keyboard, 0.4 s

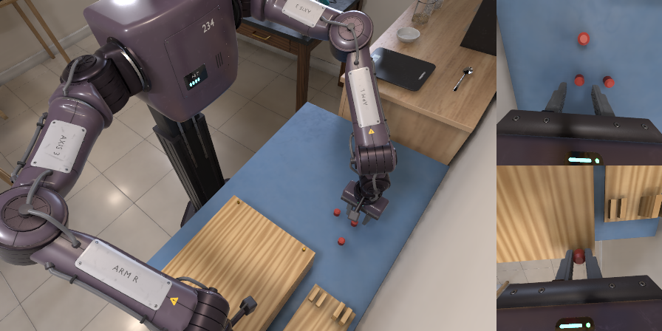R -128 784 67, 0 100 0, 76 0 -65, 19. L 240 844 407, 0 100 0, -76 0 65, 42. Base. Camera 901, -8 80 59, 99 10 0

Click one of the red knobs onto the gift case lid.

R> f3 x19
